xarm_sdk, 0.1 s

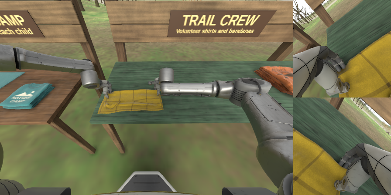R 686 -79 816, 0 0 -100, 100 9 0, 41, tips 14 21 134, 25 78 136, 6 79 135, -11 79 132. L 656 278 816, 0 0 -100, -100 -8 0, 41, tips 14 -22 134, 25 -79 135, 7 -79 135, -11 -79 131. Base. Head 0 46. Camera 135 1 1322, 69 0 -72, 0 -100 0
right.set_servo_cartesian([686.2, -79.1, 816.3, -179.8, 0.0, 95.0])
right.set_gripper_position(338)
right.move_thumb(13.7, 21.1, 134.0)
right.move_index(24.8, 78.0, 135.5)
right.move_middle(6.3, 79.0, 135.2)
right.move_ring(-11.1, 78.5, 131.6)
left.set_servo_cartesian([656.0, 278.3, 816.1, -179.9, -0.2, -85.3])
left.set_gripper_position(334)
left.move_thumb(13.9, -22.1, 134.0)
left.move_index(24.9, -79.1, 135.2)
left.move_middle(6.6, -79.1, 134.8)
left.move_ring(-11.1, -79.3, 131.3)
base.move(0.0, 0.0, 0.0)
head.move(0.0, 46.0)

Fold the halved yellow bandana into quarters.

right.set_servo_cartesian([683.2, -79.6, 813.4, -180.0, 0.0, 95.0])
right.set_gripper_position(270)
right.move_thumb(14.7, 25.1, 134.0)
right.move_index(24.8, 73.0, 135.5)
right.move_middle(6.3, 74.0, 135.2)
right.move_ring(-11.1, 72.5, 131.6)
left.set_servo_cartesian([653.0, 277.7, 814.0, -180.2, -0.2, -85.3])
left.set_gripper_position(275)
left.move_thumb(14.9, -26.1, 134.0)
left.move_index(24.9, -75.1, 135.2)
left.move_middle(6.6, -75.1, 134.8)
left.move_ring(-11.1, -74.3, 131.2)
